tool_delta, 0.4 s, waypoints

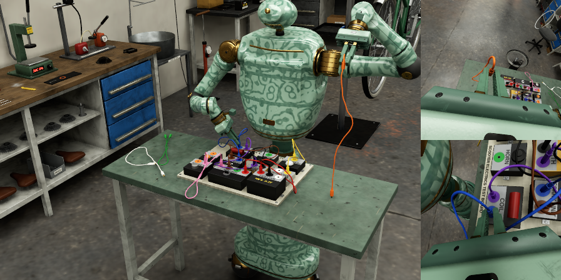R 76 950 1948, 57 81 -11, -25 4 -97, 11. L 442 493 1608, -43 63 -65, -84 -2 54, 11. Base. Camera 1877, -2 43 90, 100 5 0

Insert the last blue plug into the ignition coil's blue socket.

R491501511499499499489 L500500500500499500489 B500500500
